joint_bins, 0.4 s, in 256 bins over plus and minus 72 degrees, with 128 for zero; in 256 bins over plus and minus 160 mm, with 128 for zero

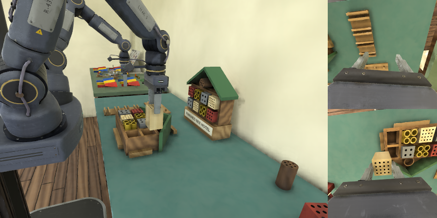R joints -8 26 3 108 -27 53 28, 427 -170 972, 0 -1 -100, -1 100 -1, 50. L joints 37 25 18 100 -33 53 -12, 425 393 938, 0 0 -100, 18 98 0, 80. Torso joints 541. Base. Camera 223 -758 1201, 36 87 -35, 93 -36 4

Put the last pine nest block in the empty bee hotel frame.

122 136 132 128 124 124 142 92 128 128 128 128 128 128 128 186 128 128 128 128
